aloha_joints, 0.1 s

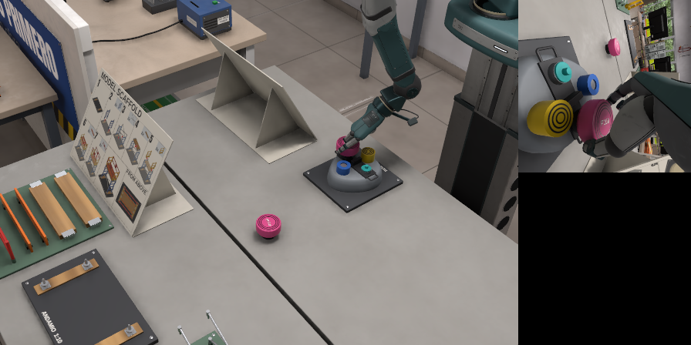R joints 21 81 127 -73 -42, 387 -140 104, 10 -47 -87, 98 19 1, 40, tips 14 11 124, 15 86 126, 7 45 62. Torso joints 924. Base. Camera 1435 915 1269, -43 -62 -66, -82 57 0
[0.372, 1.407, 2.210, -1.277, -0.738, 0.42, 0.014, 0.011, 0.124, 0.015, 0.086, 0.126, 0.007, 0.045, 0.062, 0.924, 0.000, 0.000, 0.000]

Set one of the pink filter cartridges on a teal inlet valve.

[0.381, 1.387, 2.205, -1.220, -0.665, 0.26, 0.017, 0.027, 0.123, 0.016, 0.071, 0.125, 0.007, 0.045, 0.062, 0.923, 0.000, 0.000, 0.000]
